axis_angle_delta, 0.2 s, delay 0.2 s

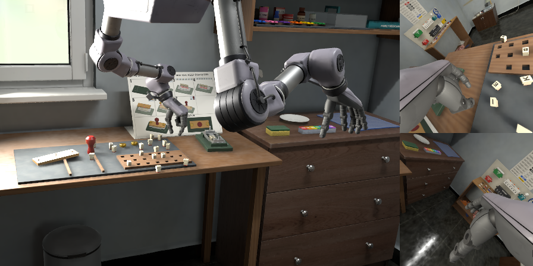R 384 -348 1072, 0 0 -100, 100 0 0, 96, tips 15 -12 123, 26 105 124, 5 106 125, -16 106 122, -40 102 103. L 381 398 869, 1 1 -100, -50 86 0, 13, tips 14 -27 124, 22 -66 125, 5 -44 74, -11 -40 66, -27 -38 59. Base. Camera -688 -1052 1413, 61 74 -29, 78 -62 6

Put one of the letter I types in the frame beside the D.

right position: 0.0 0.0 0.0; rotation: -0.98 -0.16 -0.11 0.1
left position: -4.3 1.9 -0.9; rotation: -0.03 0.03 -1.00 16.3; gripper: 1.3; thumb: 0.0 -0.1 0.0; index: 0.0 0.0 0.0; middle: 0.0 0.0 0.0; ring: 0.0 0.0 0.0; little: 0.0 0.0 0.0
